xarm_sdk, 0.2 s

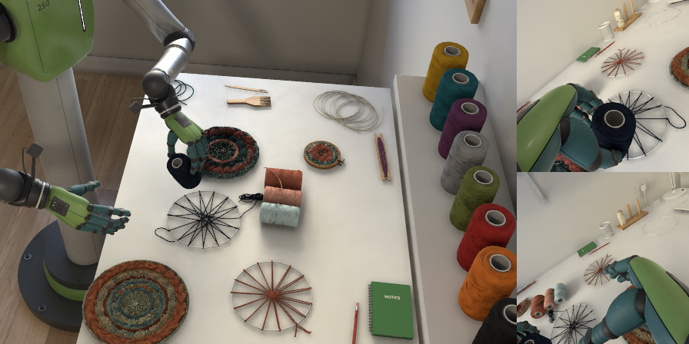R 491 -287 267, 23 84 -50, 96 -28 -2, 96, tips 15 -12 123, 21 106 124, 4 106 125, -13 107 122, -28 104 102. L 484 -5 133, 16 -25 -95, -98 3 -18, 55, tips 15 -7 125, 21 -78 126, 4 -75 126, -12 -68 121, -28 -69 109. Camera 1244 -955 1408, -34 59 -73, 85 53 4
right.set_servo_cartesian([490.7, -287.2, 267.2, -177.6, -60.2, 71.6])
right.set_gripper_position(850)
right.move_thumb(14.9, -12.0, 123.1)
right.move_index(21.1, 105.6, 124.2)
right.move_middle(3.9, 106.3, 125.3)
right.move_ring(-12.6, 106.7, 121.6)
right.move_little(-28.1, 104.4, 102.2)
left.set_servo_cartesian([483.7, -5.3, 133.1, -169.6, -14.2, -94.2])
left.set_gripper_position(483)
left.move_thumb(15.2, -6.9, 124.5)
left.move_index(21.0, -77.9, 125.8)
left.move_middle(4.2, -75.1, 126.2)
left.move_ring(-12.1, -67.6, 121.5)
left.move_little(-27.7, -69.2, 109.1)

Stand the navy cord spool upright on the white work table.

left.set_servo_cartesian([458.7, -4.6, 132.6, -171.8, -21.3, -88.0])
left.set_gripper_position(348)
left.move_thumb(16.4, -33.9, 121.5)
left.move_index(21.1, -62.3, 123.0)
left.move_middle(4.3, -66.1, 123.2)
left.move_little(-27.7, -69.1, 109.1)
